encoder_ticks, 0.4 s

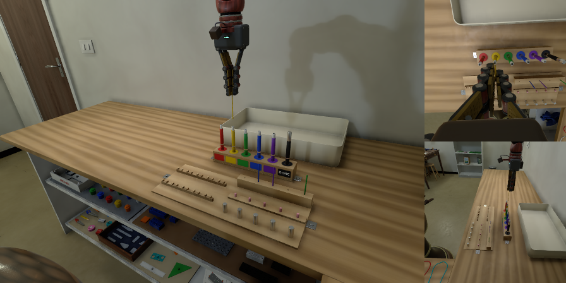R joints 2 49 5 62 0 63 9, 803 -21 257, 1 0 -100, -19 -98 0, 2. Torso joints 293. Base. Camera 100 -235 436, 83 35 -44, 36 -93 -7
2066,2602,2108,2754,2047,2766,2155,2,293,0,0,2048

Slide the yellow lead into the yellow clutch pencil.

2067,2615,2122,2758,2047,2735,2154,0,293,0,0,2048
